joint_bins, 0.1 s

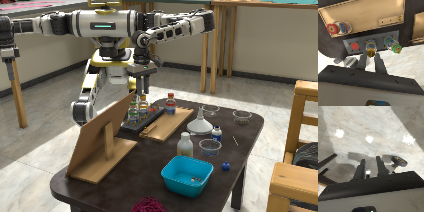R joints 76 77 -65 118 -88 102 -79, 361 -339 173, 0 -1 -100, -86 -51 0, 30. L joints 104 53 -107 116 95 -81 -76, 392 210 125, 0 0 -100, 68 -73 0, 22. Torso joints 32. Base. Camera 1608 360 586, -92 -7 -39, -7 100 -1

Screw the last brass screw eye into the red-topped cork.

128 128 128 128 128 128 128 70 128 128 128 128 128 128 128 52 128 128 128 128
